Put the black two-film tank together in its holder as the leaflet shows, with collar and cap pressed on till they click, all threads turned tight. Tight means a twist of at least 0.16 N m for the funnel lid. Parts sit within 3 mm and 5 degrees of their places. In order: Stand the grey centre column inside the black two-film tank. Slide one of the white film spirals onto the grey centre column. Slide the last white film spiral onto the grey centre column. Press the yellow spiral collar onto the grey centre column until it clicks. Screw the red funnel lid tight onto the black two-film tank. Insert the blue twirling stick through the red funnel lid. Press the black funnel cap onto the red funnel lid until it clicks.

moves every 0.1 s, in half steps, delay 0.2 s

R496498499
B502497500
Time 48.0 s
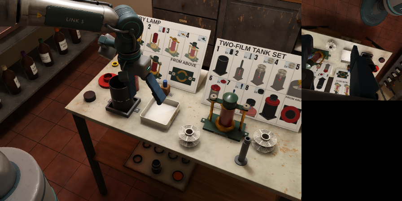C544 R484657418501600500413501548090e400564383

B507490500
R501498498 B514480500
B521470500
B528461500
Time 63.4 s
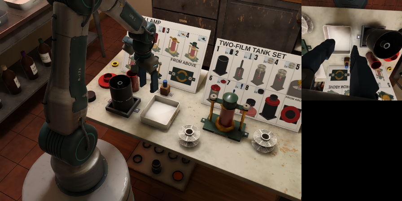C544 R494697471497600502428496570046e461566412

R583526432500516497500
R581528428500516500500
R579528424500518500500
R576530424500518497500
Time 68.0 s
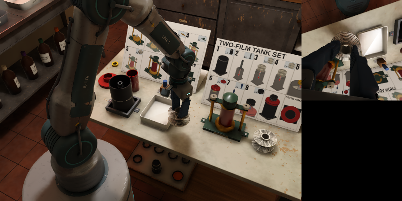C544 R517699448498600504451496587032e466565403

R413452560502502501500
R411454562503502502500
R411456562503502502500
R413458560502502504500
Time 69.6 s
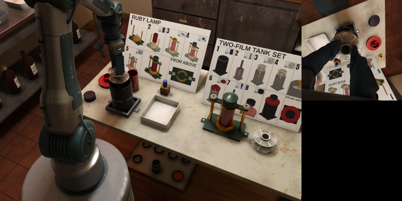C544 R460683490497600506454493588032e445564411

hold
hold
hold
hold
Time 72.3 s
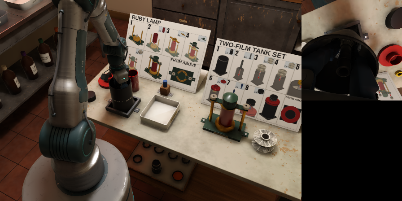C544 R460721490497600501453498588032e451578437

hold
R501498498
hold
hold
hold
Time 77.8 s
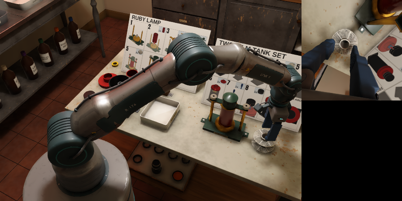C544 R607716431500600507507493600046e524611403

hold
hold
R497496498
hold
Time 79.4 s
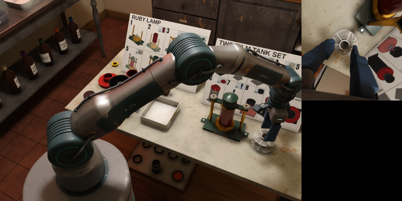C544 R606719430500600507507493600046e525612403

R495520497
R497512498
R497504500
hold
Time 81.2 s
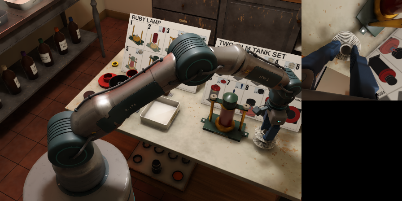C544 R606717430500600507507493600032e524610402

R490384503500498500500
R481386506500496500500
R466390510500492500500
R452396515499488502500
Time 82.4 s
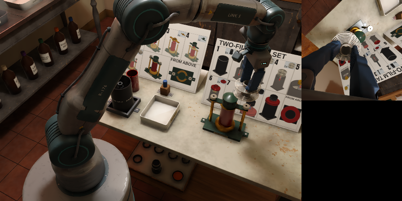C544 R576664441499600507479493597032e492576401

R390510537502470501500
R390510537502470501500
R390510537500472503500
R390508537500472503500
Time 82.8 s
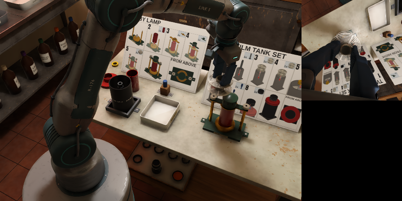C544 R552666451497600507456493589032e475568401

R390510537500470503500
R392510538502470501500
R390510540502472501500
R392508538500472503500
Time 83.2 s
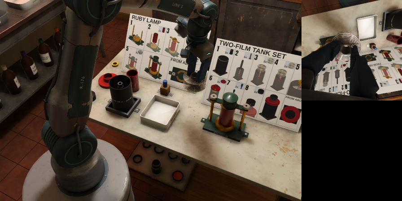C544 R529669459496600506438493578032e465564401

R390508537500470503500
R392510538502470504500
R392510538502470504500
R392510538500472503500
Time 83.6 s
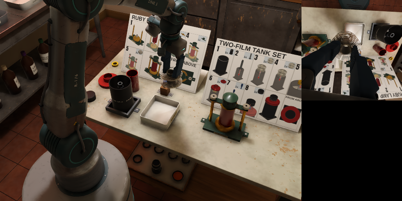C544 R510671467494600505425493565032e458562401

R392510538502472501500
R392510538502470501500
R392510538502470504500
R393512536502472504500
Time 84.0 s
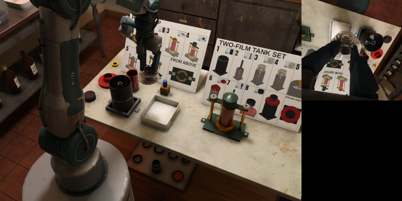C544 R488674475493600503413492548032e452562402

R401520535500474503500
R415528530500476503500
R442534520500484503500
R469532510502492501500
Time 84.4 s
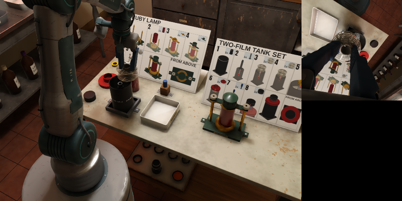C544 R464678484492600502404492526032e446563408

R490518503
R498504499502500501500
R501498498
hold
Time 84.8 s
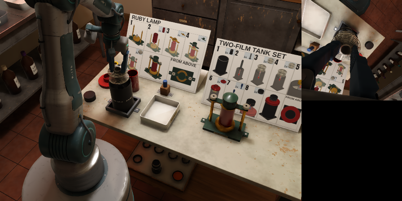C544 R457683487491600502403491521032e446564411

hold
hold
hold
R502498497
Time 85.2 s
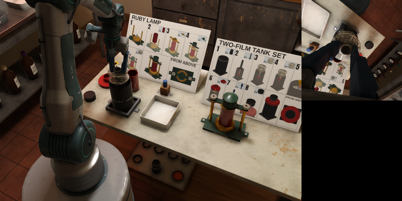C544 R458684487491600502403490521032e446564411

hold
R502498497
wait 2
R501508496
R501520496502500501500
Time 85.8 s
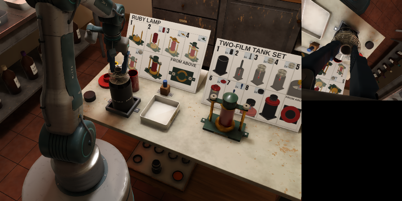C544 R458684487491600502403490521032e446564411

R501528496
R501532496
R500536497
R500540497500500497500
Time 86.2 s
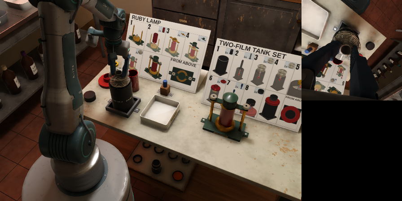C544 R458689486490599502403490521032e447565414

R500548497501500496500
R500554497501500496500
R500550497501500496500
R500540497
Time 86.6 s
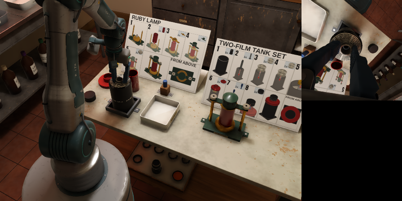C544 R458698486492600502403492521032e448567419

R500528497500500497500
R501518496
hold
hold
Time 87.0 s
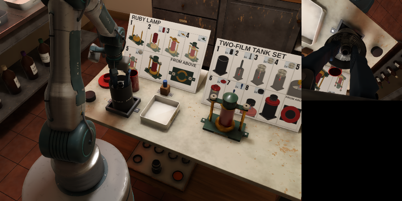C544 R458707487494600502402494521032e448570425

hold
R501500498500500500510
R501500498500500500504
hold
hold
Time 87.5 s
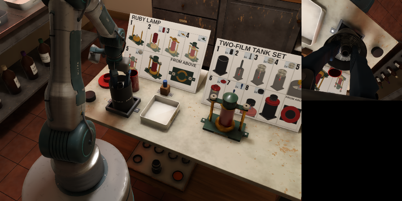C544 R458707487494600502402493521032e449570426

hold
hold
R497484498
R497468498
R498444499
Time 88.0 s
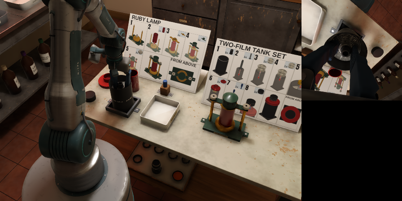C544 R458706487494600502402493521036e449570425

R500428500500500500514
R498428506500496500500
R496442517500492500500
R490462542498482499500
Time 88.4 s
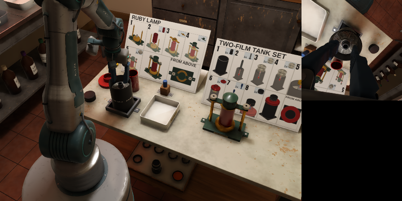C544 R458695487494600502402494521037e447567419

R484478567498472499500
R480492584500466500500
R478498590500464500500
R476500591500462500500
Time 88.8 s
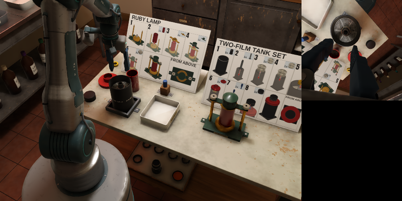C544 R455688497495600500400495506050e446567420

R478502593502462501500
R479504591503462500500
R479502591503462500500
R478502590503462500500
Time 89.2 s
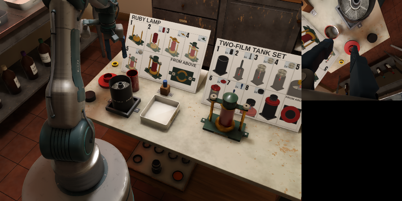C544 R451689517495600498403494478050e445575435

R479502591502462501500
R479502591502462501500
R478504593503462500500
R478510590503464500500
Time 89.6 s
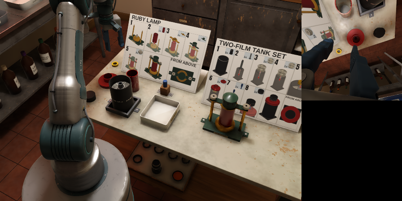C544 R447690537496600497412495452050e443587449

R481522585503466500500
R486546568503472500500
R489568546503480500500
R494590523503488500500
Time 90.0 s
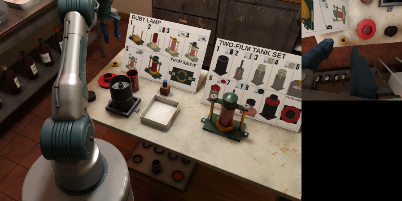C544 R442693556497600497428496431050e441605464

R498600506
R501602498
R502594497
R502572497
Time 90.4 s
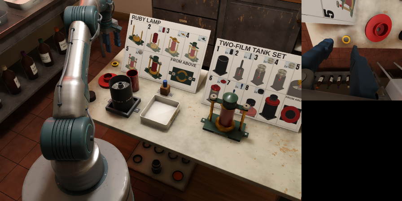C544 R441713561498600497433496426050e440619471

R501546496
R501520496
hold
hold
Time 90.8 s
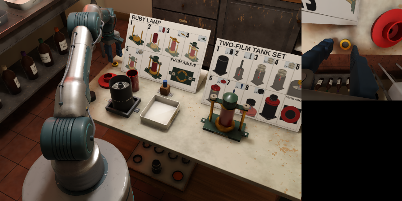C544 R441727561498600497433496426050e440627474

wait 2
R500512497
R500528500
R500534500
R501528498
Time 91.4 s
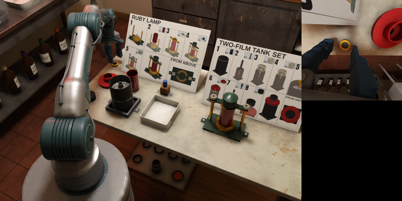C544 R441728561498600498433497426050e440627475

R502520497500500500500
R501512498
R501504498
hold
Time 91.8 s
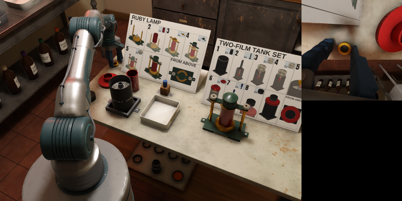C544 R441735562498600497433496426050e440632476

R501498496500500500460
R501498496500500500460
R501498496500500500460
R502498497500500500464
